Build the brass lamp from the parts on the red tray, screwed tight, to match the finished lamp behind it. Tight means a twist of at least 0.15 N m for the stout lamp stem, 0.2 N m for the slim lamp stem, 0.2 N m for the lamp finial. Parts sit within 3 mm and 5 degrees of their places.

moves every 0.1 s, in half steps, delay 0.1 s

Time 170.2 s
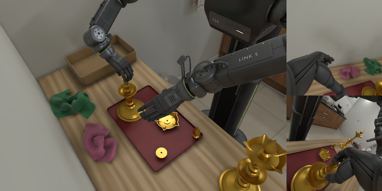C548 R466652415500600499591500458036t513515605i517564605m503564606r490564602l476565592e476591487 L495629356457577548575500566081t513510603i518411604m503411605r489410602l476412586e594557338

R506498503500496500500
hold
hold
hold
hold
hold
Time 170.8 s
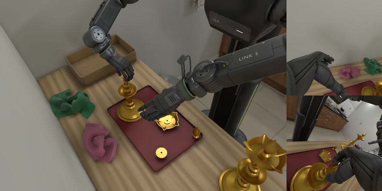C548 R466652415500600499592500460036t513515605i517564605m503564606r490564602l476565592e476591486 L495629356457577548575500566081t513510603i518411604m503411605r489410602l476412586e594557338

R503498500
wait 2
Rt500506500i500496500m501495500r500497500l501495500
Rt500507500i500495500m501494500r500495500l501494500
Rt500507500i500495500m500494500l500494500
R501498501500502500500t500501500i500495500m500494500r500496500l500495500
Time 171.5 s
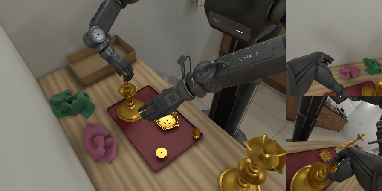C548 R466652415500600499592500460026t513520605i517559605m504558606r490560602l477560592e476591486 L495629357457577548575500566081t513510603i518411604m503411605r489410602l476412586e594557338

R503498503500504500500i500495500m500494500r500496500l500495500
R504498502500512500500i500497500m500499499r500496500l500495500
R504500502501546501500t500508498m500499498r500494500
R501500501500582500500t501513497i500497499m500498499e500484564
R503498503500610500500t501516496i500496498m500497499
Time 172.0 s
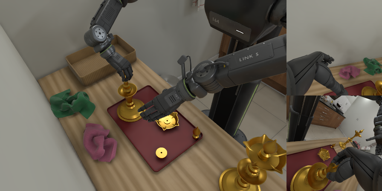C548 R466652415499600500581501441022t512521604i518556606m503556605r490553602l477553592e476591491 L495629356458577548575500566081t513510603i518411604m503411605r489410602l476412586e594557338

R504496502497622500500t502513497i500495498
R506496500497626500500t503511497i500493498m500495498r500499500l500499500
R506496497497624500500e511438544
R506496497496616498500e509436519
R509494497496606498500e507460513
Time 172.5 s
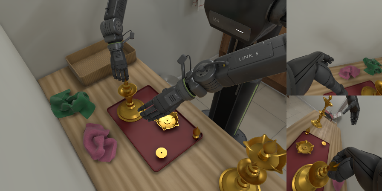C548 R466653415499600502505502400019t513524604i518557605m503556605r490551602l477552592e478581504 L495629357457577548575500566081t513510603i518411604m503411605r489410602l476412586e594557338

R509496497494602500500e501510510
R506494497496610501500e497536506
R502494496494620503500
R502492496496628504500e489526450
R500492494496630504500e488504420
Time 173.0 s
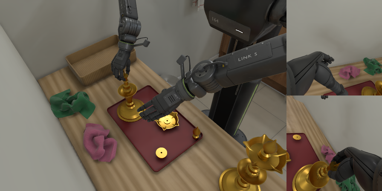C548 R466653415501600501432502427019t512525604i518556605m503556605r490551602l477552592e477584503 L495629357458577548575500566081t513510603i518411604m503411605r489410602l476412586e594557338

R500492494498630504500e490478394
R500492497498614504500e498458390
R500492497500576506500e501464419
Re503476453
hold
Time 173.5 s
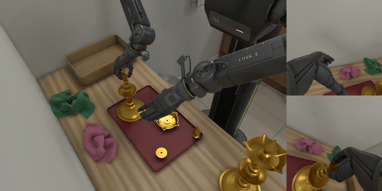C548 R466653414500600499401500487019t512524604i518556605m503555605r490551602l477552592e476579487 L495629356458577548575500566081t513510603i518411604m503411605r489410602l476412586e594557338

Rt504510498i499494498
hold
Rt503509498i499495499m501497499
Rt501504499i500498500m500499500
R500492500500496500500t499500500i501500500m500501500e503486494
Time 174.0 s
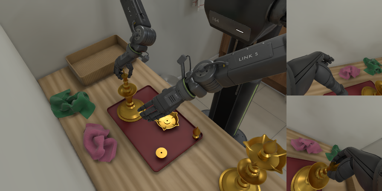C548 R466653414500600499401500489020t513523604i518556605m503556606r490551602l477552592e477579486 L495629357457577548575500566081t513510603i518411604m503411605r489410602l476412586e594557338

R500494500500466500500t499499500i500501500m500501500r500501500l500501500e502482520
R503494500500426500500t500499500i500502500m500502500r500503500l500503500
R504496502501394501500t500499500i500503500m500502500r500504500l500504500
R505498506501378501500t500497499i500505499m500505499r500506500l500506500e506510591
R504498507500372500500t500495500i500505500m500506500r500510500l500511500e507518587
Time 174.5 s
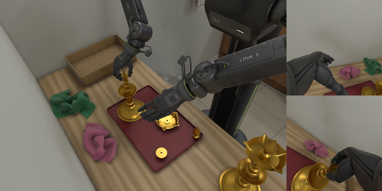C548 R466652413500600501419500442027t512519604i518560605m503559605r490555602l477557592e477577496 L495629356457577548575500566081t513510603i518411604m503411605r489410602l476412586e594557338

R504500507500370500500t500495500m500504500e508520570
R503498506497378500500t500497500e506510541
R499496501496386501500e502518523
R497496500496392501500
R497496500497388500500i499500500
